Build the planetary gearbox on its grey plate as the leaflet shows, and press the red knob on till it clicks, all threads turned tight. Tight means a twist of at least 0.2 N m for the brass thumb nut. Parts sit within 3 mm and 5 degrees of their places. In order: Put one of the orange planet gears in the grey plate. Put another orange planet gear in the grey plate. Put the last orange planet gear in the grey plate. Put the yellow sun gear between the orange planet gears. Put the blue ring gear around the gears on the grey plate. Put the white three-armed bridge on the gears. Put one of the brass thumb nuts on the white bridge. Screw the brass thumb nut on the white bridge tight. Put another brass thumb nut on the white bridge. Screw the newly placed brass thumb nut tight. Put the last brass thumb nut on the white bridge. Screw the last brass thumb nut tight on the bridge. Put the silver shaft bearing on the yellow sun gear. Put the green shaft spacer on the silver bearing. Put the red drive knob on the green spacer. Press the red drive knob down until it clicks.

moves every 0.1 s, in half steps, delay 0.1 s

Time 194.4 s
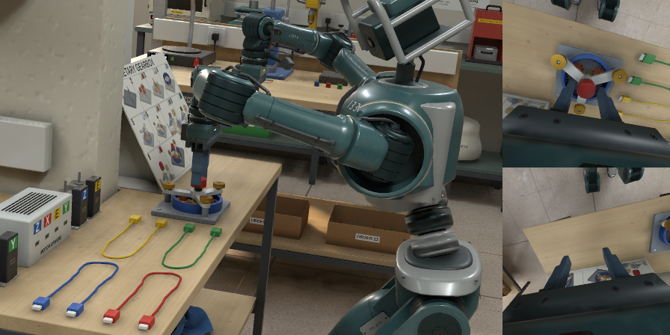C515 R509605754500600500481500402060e562566804 L484628683500600500481500402043e496568609

L500500500500500500460
L500500500500500500460
L500500500500500500461
hold
hold
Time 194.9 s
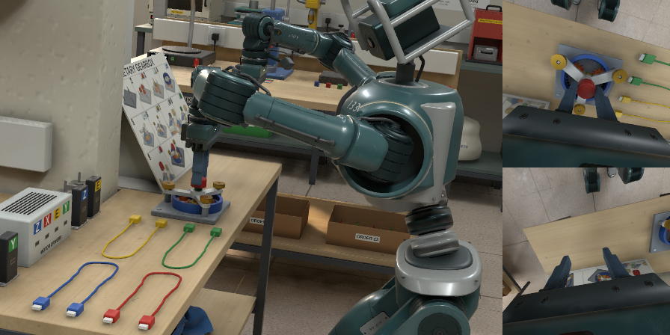C515 R509605754500600500481500402060e562566804 L484628683500600500481500402033e496568609

L500496500
L500494500
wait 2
L500498500500500500510
L500500500
hold
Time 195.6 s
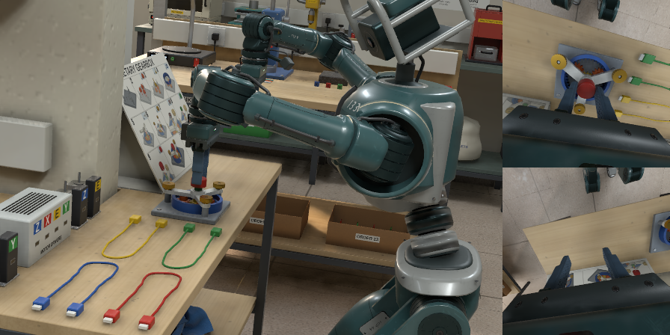C515 R509604754500600500481500402060e562566804 L484628683500600500481500402042e496568609

L500504500
hold
hold
hold
hold
L500480497
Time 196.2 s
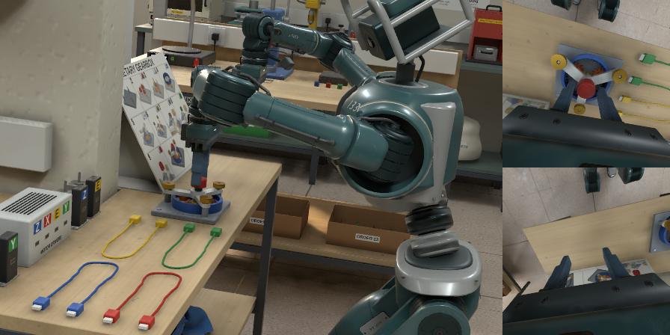C515 R509605754500600500481500402060e562566804 L484628683500600500481500402043e496568609

L499462489500500500517e510476487
L497456458
L497460425
L496468406500498500500
L495476401
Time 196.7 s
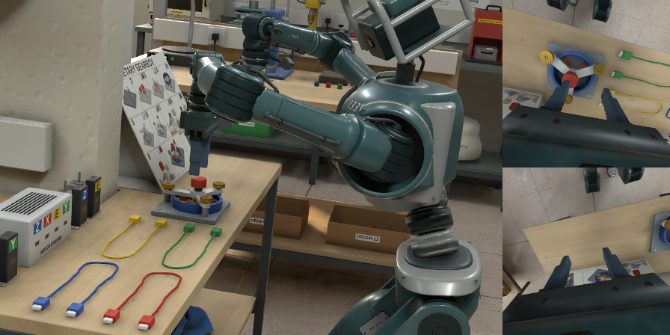C515 R509605754500600500481500402060e562566804 L484619672500600500481500402060e499564600

L497480402
L495480401498500499500e544506420
L495478401498498499500e547506425
L495480401e550514428
L495480401e553516435
